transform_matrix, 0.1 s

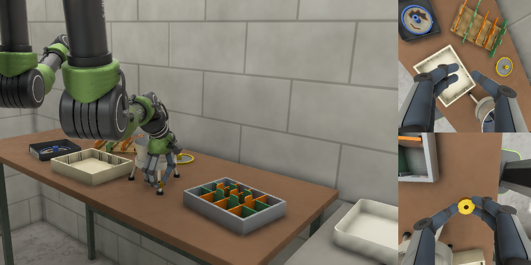R 403 80 80, -7 -2 -100, -97 -23 7, 20, tips 0 -18 144, 12 20 146, -12 19 146. L 390 505 253, 29 25 -92, 92 -36 19, 22, tips 0 20 145, 12 -19 147, -12 -19 147. Base. Camera -125 -812 497, 58 77 -25, 80 -59 3
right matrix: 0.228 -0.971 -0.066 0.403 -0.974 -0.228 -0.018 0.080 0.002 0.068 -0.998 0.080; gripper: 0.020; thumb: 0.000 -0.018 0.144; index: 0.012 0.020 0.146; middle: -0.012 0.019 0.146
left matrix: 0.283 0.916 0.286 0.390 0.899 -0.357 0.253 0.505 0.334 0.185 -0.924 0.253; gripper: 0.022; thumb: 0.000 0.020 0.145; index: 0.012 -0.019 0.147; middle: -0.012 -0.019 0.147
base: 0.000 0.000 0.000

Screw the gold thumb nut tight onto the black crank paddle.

right matrix: 0.232 -0.970 -0.066 0.403 -0.973 -0.232 -0.019 0.081 0.003 0.069 -0.998 0.084; gripper: 0.005; thumb: 0.000 -0.001 0.137; index: 0.012 0.006 0.141; middle: -0.012 0.003 0.140
